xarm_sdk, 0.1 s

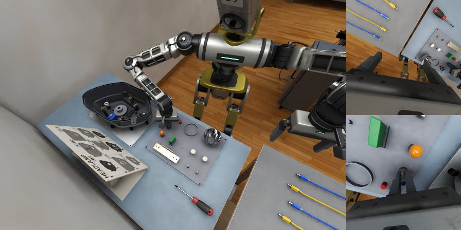R 329 -246 31, -1 -1 -100, 31 -95 0, 13. L 459 240 366, 0 0 -100, 0 -100 0, 110. Base. Camera 763 -15 836, -52 -23 -82, -32 94 -7
right.set_servo_cartesian([329.5, -245.9, 31.4, 179.9, 0.9, 18.0])
right.set_gripper_position(97)
left.set_servo_cartesian([459.2, 239.8, 366.1, 180.0, 0.0, 0.0])
left.set_gripper_position(850)
base.move(0.0, 0.0, 0.0)

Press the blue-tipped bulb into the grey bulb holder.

right.set_servo_cartesian([329.5, -245.8, 31.6, 179.9, 0.8, 18.0])
right.set_gripper_position(1)
left.set_servo_cartesian([459.1, 239.5, 366.1, 180.0, 0.0, 0.0])
